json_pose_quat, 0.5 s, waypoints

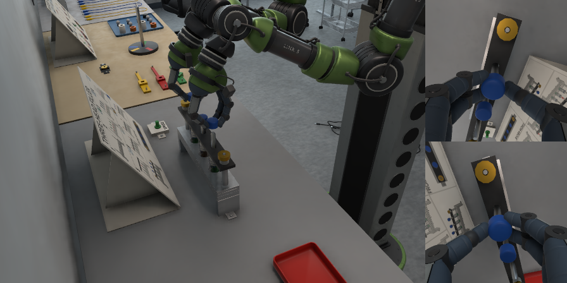R 523 -66 1033, -2 1 -100, -98 18 2, 15, tips 0 -15 144, 12 17 146, -12 19 146. L 526 75 1032, -2 0 -100, 99 16 -2, 15, tips 0 16 143, 12 -17 146, -12 -16 146. Base. Camera 812 802 1549, -30 -75 -59, -92 40 -5
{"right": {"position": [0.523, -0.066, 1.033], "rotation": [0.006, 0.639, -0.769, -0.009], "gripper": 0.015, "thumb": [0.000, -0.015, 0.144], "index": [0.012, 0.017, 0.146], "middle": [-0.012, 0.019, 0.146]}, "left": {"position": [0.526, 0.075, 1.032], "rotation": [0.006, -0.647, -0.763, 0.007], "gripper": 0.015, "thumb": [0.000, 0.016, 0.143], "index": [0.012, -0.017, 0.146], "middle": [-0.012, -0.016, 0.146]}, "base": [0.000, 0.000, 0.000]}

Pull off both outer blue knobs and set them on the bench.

{"right": {"position": [0.522, -0.067, 1.051], "rotation": [0.006, 0.638, -0.770, -0.009], "gripper": 0.001, "thumb": [0.000, 0.018, 0.124], "index": [0.012, -0.011, 0.131], "middle": [-0.012, -0.011, 0.131]}, "left": {"position": [0.524, 0.075, 1.051], "gripper": 0.000, "thumb": [0.000, -0.016, 0.124], "index": [0.012, 0.014, 0.130], "middle": [-0.012, 0.013, 0.131]}}
